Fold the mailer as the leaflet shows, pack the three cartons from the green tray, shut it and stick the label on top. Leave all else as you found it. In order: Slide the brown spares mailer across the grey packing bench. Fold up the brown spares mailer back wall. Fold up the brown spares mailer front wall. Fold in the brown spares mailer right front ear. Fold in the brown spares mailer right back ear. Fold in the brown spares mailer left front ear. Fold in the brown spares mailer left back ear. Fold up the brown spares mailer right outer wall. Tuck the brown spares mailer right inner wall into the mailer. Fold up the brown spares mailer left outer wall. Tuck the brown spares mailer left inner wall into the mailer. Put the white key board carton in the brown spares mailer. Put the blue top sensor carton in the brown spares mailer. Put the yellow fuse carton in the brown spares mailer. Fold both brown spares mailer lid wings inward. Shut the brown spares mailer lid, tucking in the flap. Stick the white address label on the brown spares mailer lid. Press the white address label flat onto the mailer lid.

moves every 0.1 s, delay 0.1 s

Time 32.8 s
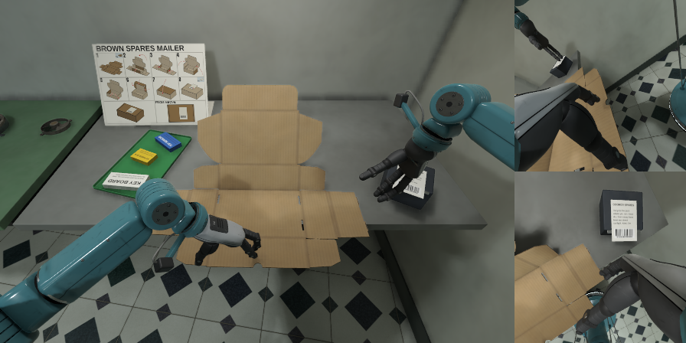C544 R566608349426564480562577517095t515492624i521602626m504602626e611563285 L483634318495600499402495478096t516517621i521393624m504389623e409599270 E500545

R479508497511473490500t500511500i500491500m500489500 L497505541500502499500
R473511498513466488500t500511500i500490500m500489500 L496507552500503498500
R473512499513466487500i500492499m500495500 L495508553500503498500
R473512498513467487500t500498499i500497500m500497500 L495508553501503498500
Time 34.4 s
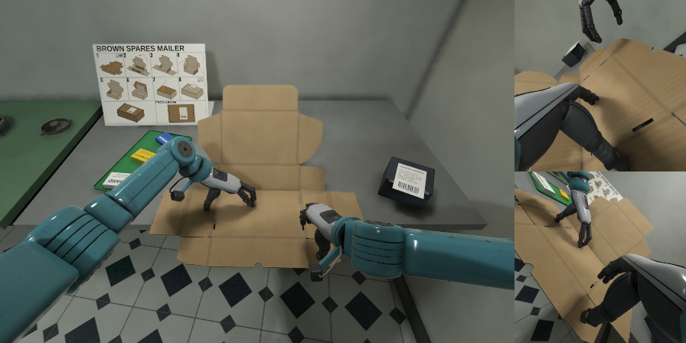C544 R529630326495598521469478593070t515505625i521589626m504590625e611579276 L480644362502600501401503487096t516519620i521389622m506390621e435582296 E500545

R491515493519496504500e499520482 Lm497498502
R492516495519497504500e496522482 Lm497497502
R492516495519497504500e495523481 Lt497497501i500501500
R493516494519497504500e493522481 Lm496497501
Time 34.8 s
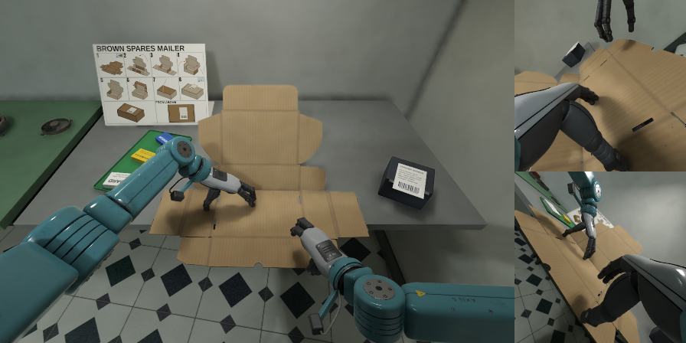C544 R526635323488589543466455583070t515505625i521589626m504590625e610585271 L480644362503600502401503487096t517519620i521388621m506390622e435583296 E500545

R492516494519497505500e491520483 Lt497497501
R491519499516497504500
R490522508510498502500 Lt496496501m495496501
R492517512504499501500
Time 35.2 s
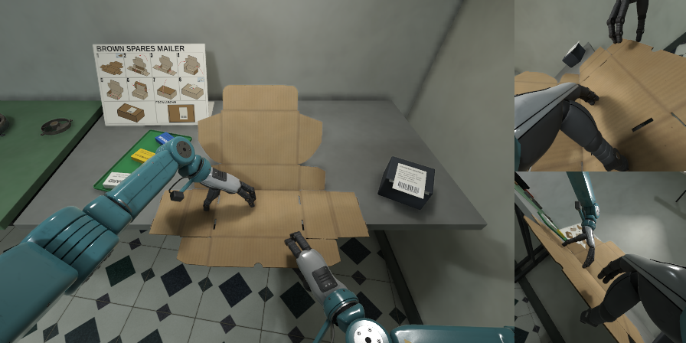C544 R521643322480573565466433566070t515505625i521589626m504590625e605596264 L480644362503600502401503487096t516518620i521389621m505390623e435583296 E500545

R496508508
R500503503500500500500 Lt496496501
R501501502 L498515498498500503500
Lm498500501
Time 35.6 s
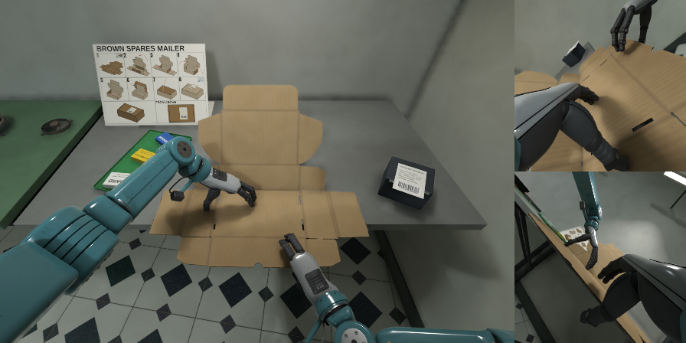C544 R520646324479572567466431564070t515505625i521589626m504590625e603597264 L480644362503600502401503487096t516518620i521389621m503386623e435583296 E500545

Lt495495501m499502501
hold
Lm500503501
R500496506499500500500 Lt495494502m500504502
R500489511498500500500 Lm501505502
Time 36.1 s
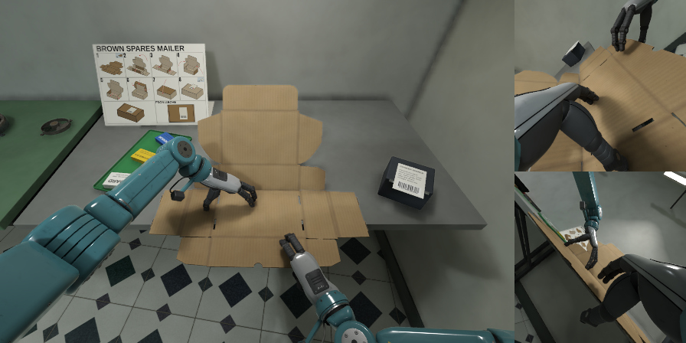C544 R520646324479572566466431564070t515505625i521589626m504590625e603596265 L480644362502600501401502487096t516519619i521389621m502385622e435582296 E500545

R500481515495500499500 Lt498495501i500501500m501505501
R500474515489501498500e509482516 Lt499491503i500504502m501506502
R499472517484501496500e507477524 Lt499488504i500506502m501507502
R498475522480501494500e502472531 Lt499483505i500508503m501509503
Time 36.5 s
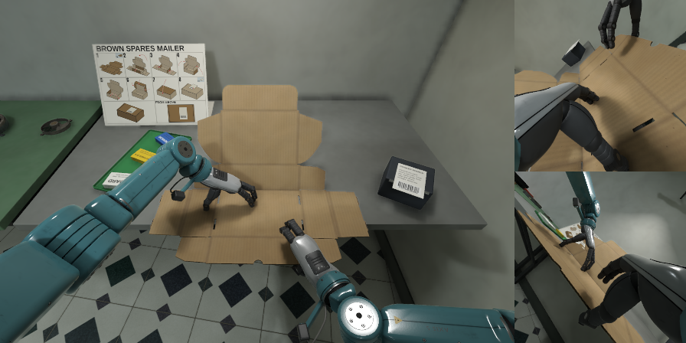C544 R520637329482581556465442573075t516500624i521589626m504590625e606590271 L480644362502600501401502486096t517519620i521392622m503385621e435582296 E500545

R498479528477500493500t499506500e497468536
R497481532476500493500t498508500e492465539 Lt498485504
R498486536477499493500t498510501e488464539 Li500504501m502508502
R498491540478499494500t498509501 Lt499488503
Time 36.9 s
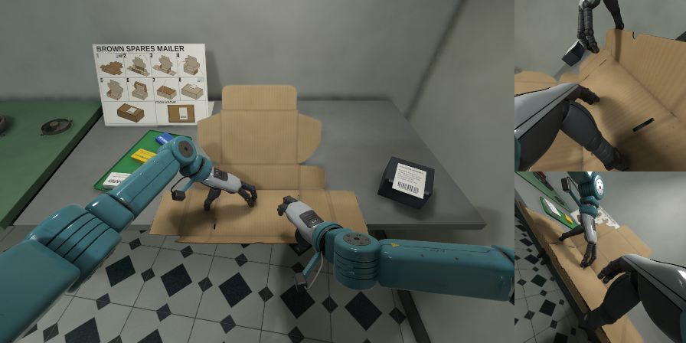C544 R519630339491596527461472588074t515501624i521589626m504590625e603577286 L480644363502600501401502486096t517518620i521393623m502385621e435582296 E500545

R498497543482498495500t499509501 Lt499489503i500503500m502507502
R498504543488498496500t499510501 Lt499490503i500502501
R499509539
R500514532t500510500 Lt498488504i500504502m502508503
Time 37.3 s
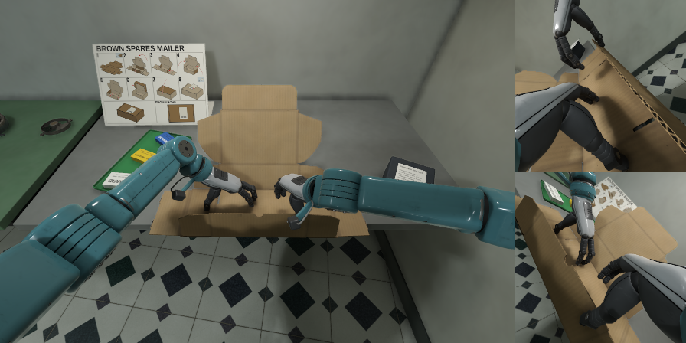C544 R519631354496600508457491590073t514502624i521589626m504590625e595569295 L480644362501600501401502486096t517518620i521392622m503385621e435582296 E500545

R501514524500500500500t500510500 Lt498488503i500504501
R500511515t500511500 Lt498489503i500503501
R500502504 Lt498491502i500502500m502506502
R500493492t499514501e508495498 Lt498492502i500501500
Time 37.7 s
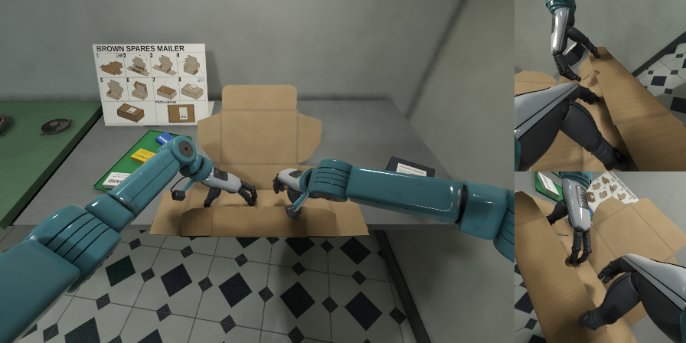C544 R518634359497600507457492590075t516500624i521589626m504590625e591570297 L480644363502600501401502486096t517518620i521393623m502385621e435582296 E500545

R500488484t499514501
R500488478t500512500 Lt498491503i500502501
R500493477t500508500 Lt498489503i500504501m501508502
R499497478 Lt498488504i500505502m501508503
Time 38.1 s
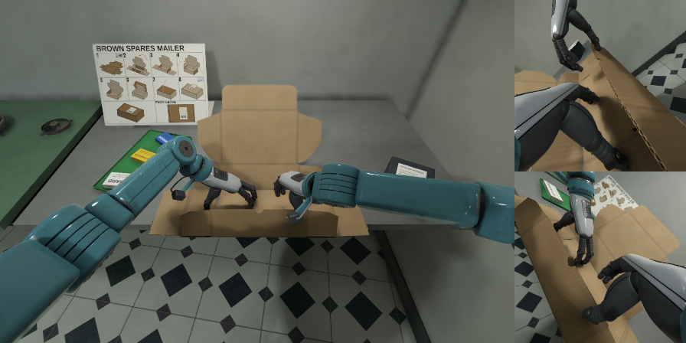C544 R519629349496600508457491590063t514511625i521589626m504590625e597568294 L480644362501600501401502486096t517518620i521392622m503385621e435582296 E500545

R499501480t501502500 Lt498488503i500504501
R499504482t501500500
R500505487t501498500
Rt501497500 Lt498490503i500502501m502507502
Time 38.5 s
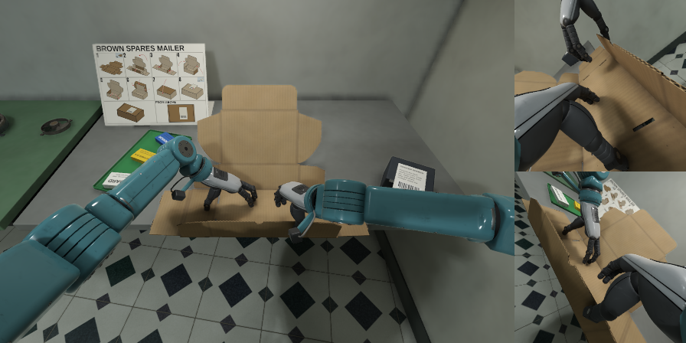C544 R518629342496600508457491590063t515511625i521589626m504590625e599570292 L480644362502600501401502486096t517518620i521393622m502385621e435582296 E500545

R500502500t501496500
Rt500495500 Lt498489503i500503501
Rt500496500
Rt499497500 Lt498490503i500502501
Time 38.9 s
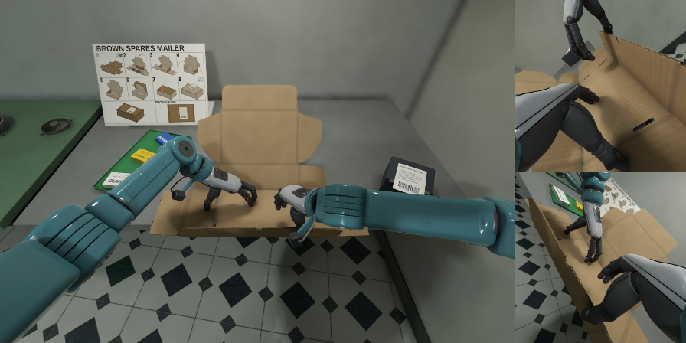C544 R518629341496600508457491590068t516506625i521589626m504590625e599570292 L480644362501600501401502486096t517518620i521393622m503385621e435582296 E500545

hold
Rt499498500i500501500m500501500
R502493499499498500500t500493500i500506500m500506500
R504480494498494499500t500487500i500512500m500512500e509481502 Lt498492502i500501500m502506502
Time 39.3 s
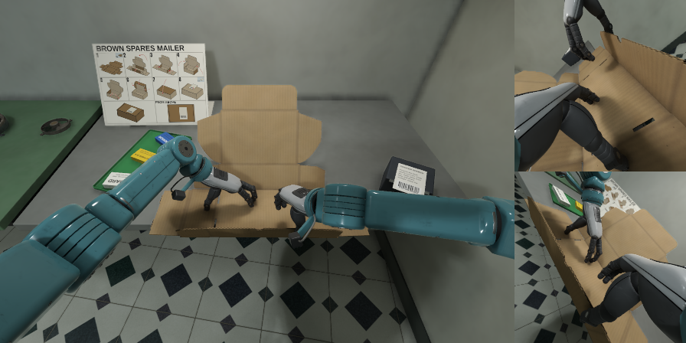C544 R519629341496600508457491590071t515504625i521590626m504590625e599570292 L480644362502600501401502486096t517518620i521393623m503385621e435582296 E500545

R510476487497489498500t500484498i500515498m500516500 Lt498493502
R517482480496484498500t500485495i500514495m500516497
R527491475496479498500t500490496
R535497474496475497500 Lt498491503i500502501
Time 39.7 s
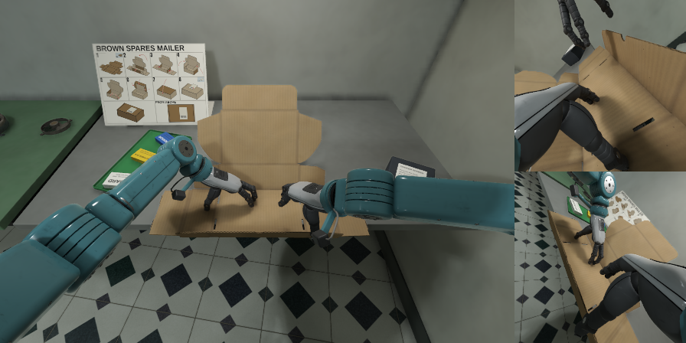C544 R526621333498600503438497578096t515485621i521606624m504610623e610560288 L480644362501600501401502486096t517518620i521392622m503385621e435582296 E500545

R542500475496473497500
R547500479496473497500 Lt498490503m501507503
R550499485497474497500 Lt498491502
R551499492497475497500 Lt498492502i500501500m502506502
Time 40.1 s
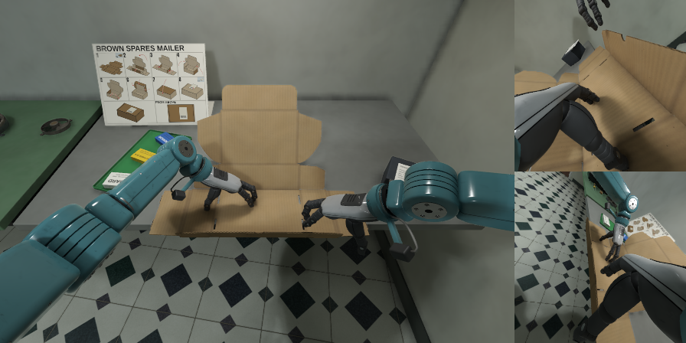C544 R542620324502600499416502554096t515483620i521607624m504611623e620553279 L480644362502600501401502486096t517518620i521393623m503385621e435582296 E500545

R545502495498474497500 Lt498493502
R535508496499471499500 Lt498494502i500500499
R523519497499473500500 Lt498493502i500501500
R515529499500478500500 Lt498491503i500502501
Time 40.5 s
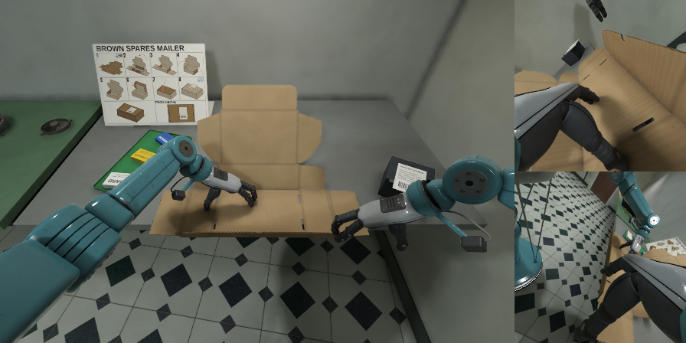C544 R560623321505600499401505514096t515483620i521607624m504611623e626551270 L480644362501600501401502486096t517518620i521392622m503385621e435582296 E500545

R508536503500485499500 Lt498487504i500504502m501508503
R503540508500492499500e488515515 Lt498486504i500505502
R500536515e485514518 Lt498487503
R499527521 Lt498489503i500503501m502507502
